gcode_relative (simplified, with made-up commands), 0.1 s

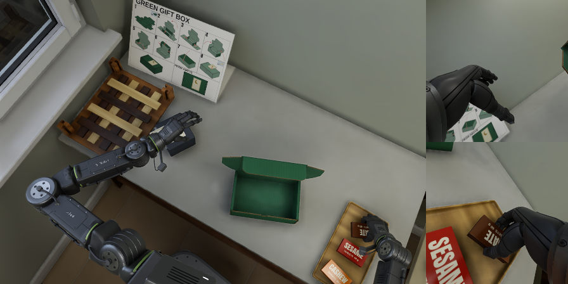R 629 -342 19, 0 0 -100, 84 54 0, 48, tips 13 7 105, 18 67 105, 3 68 105, -11 67 102, -23 65 92. L 496 321 208, 72 -31 -62, -64 7 -77, 80, tips 12 7 104, 18 -85 105, 3 -86 106, -10 -86 102, -23 -85 87. Base. Camera 145 -39 1316, 30 23 -93, 61 -79 0

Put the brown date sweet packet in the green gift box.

T1 G91 G1 X0.5 Y0.0 Z2.5 A0.0 B0.0 C0.0 S32.9
